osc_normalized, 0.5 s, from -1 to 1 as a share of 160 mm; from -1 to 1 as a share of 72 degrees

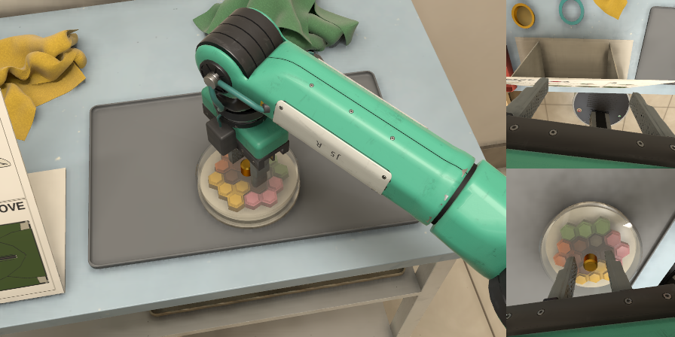R 639 -187 52, 1 0 -100, -80 -61 -1, 38. L 618 219 333, 0 0 -100, 0 -100 0, 110. Camera 202 -207 701, 55 2 -83, -1 -100 -3

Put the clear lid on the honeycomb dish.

[0.000, -0.001, 0.076, 0.000, 0.000, 0.000, 0.24, 0.000, 0.000, 0.000, 0.000, 0.000, 0.000, -1.00]
